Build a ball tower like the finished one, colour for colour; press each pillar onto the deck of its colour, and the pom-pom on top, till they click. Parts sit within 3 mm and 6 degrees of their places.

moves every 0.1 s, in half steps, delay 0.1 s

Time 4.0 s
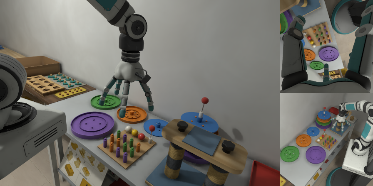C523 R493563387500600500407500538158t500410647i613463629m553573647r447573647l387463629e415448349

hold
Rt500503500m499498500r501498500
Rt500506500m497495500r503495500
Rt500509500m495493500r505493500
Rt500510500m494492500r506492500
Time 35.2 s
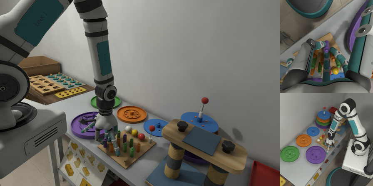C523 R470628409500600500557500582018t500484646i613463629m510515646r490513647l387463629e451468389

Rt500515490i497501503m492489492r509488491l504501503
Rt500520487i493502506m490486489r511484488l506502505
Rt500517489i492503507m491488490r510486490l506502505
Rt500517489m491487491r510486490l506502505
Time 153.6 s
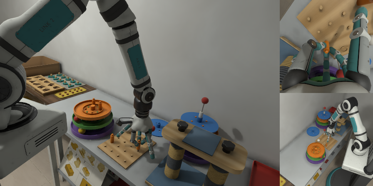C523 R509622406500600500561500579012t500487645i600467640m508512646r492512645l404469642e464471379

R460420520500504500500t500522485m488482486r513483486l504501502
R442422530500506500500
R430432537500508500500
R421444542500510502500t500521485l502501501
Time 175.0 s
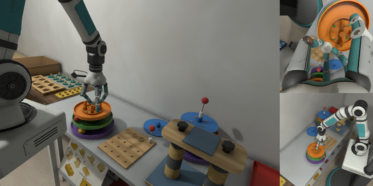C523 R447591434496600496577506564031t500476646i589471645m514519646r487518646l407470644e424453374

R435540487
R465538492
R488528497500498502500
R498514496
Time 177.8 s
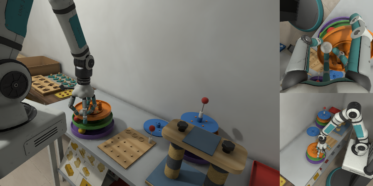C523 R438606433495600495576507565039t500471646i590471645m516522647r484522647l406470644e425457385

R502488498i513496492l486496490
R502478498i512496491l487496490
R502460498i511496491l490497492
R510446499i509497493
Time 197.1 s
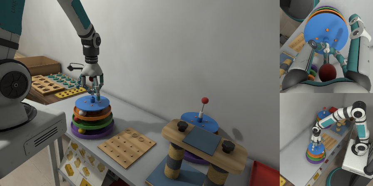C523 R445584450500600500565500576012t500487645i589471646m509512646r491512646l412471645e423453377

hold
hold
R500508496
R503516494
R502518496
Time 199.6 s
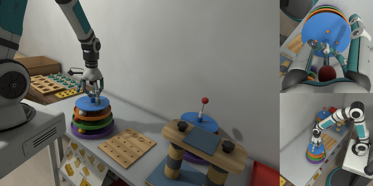C523 R445590449500600501565499576011t500488644i589471646m508511645r492511644l411471645e424455380

R502492496
R502492496
Rt500530476i499500500m483477479r517477480l502501501
Rt500525482m486480484r514480484
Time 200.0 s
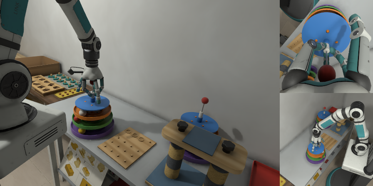C523 R446589449500600500565500576011t500488644i589471646m508512645r492512645l411471645e424455380

Rr514481485l501500500
Ri501500500
hold
Rt500525482m486481485l499500500
hold
Rt500519487m490486489r511485489
R502500496t500507496m496495497r504495497
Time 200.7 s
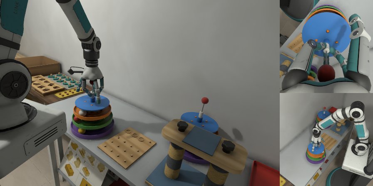C523 R446589449500600500565500576012t500487645i589471646m508512645r491512645l411471645e424455380

R502502496t500499500m501500500r500501500l501500500
hold
R500502498m500501500r499501500
Rt500500499
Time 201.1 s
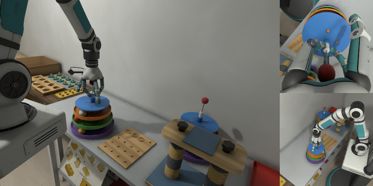C523 R446589449500600500565500576016t500485645i589471646m510513646r491513646l412471646e424455380

Rt500498499m501502499r498502499
R502498496t500492500i508497496m504506500r496506500l492497496
R502496496t500487501i513495492m507510500r494509501l487496493
R502486496t500488501i516494489m506509501r494509501l487496492
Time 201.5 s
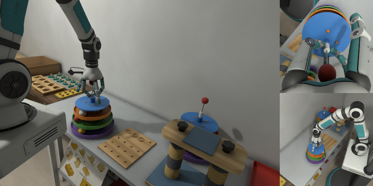C523 R446589449500600500565500576029t500477645i595469642m513518645r487518646l406469642e424455380

R500474498t500493501i515495489m504506501r496506501l487496491
R500452498i511497492l489496492
R500428498t500498501i507498494m502502501r498503501
R502406498t500495500m504505500r496505500l494498495
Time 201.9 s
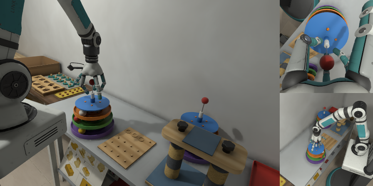C523 R446579449500600500565499576044t500470646i611464631m517524646r483524646l392465633e422452373

R500396496t500492500i501500499m505507500r495507500l496499496
R493400487t500490500m506509500r494508500
R483410474t500492500i502499498m505507500r495507500
R463432450t500495500i504499496
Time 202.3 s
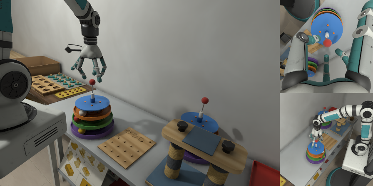C523 R444558447500600501565499576065t500459646i610465632m523533646r477532647l388464629e417449359

R447456428
R442484423r499501500
R449508432
R468524456
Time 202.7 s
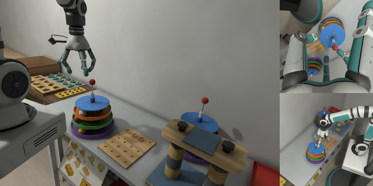C523 R432554432501600501565499576069t500457646i610465632m525534646r475535647l388463629e412449341

R486524478
R497516494
hold
hold
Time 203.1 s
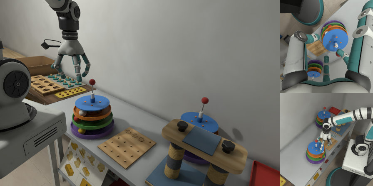C523 R430557430500600500565499576069t500457646i610465632m525535646r475535647l388463629e412449340

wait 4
R502500500
hold
hold
hold
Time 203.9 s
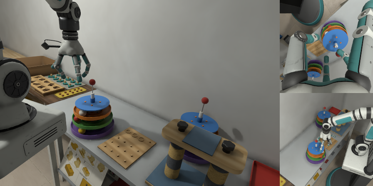C523 R430557430500600500565500576069t500457646i610465632m525535646r475535647l388463629e412449341

hold
hold
hold
hold
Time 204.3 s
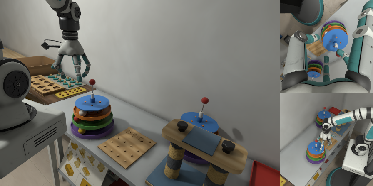C523 R430557430500600500565500576069t500457646i610465632m525535646r475535647l388463629e412449341

hold
hold
hold
hold
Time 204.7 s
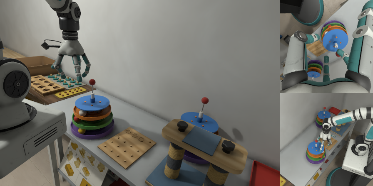C523 R430557430500600500565500576069t500457646i610465632m525535646r475535647l388463629e412449341

done
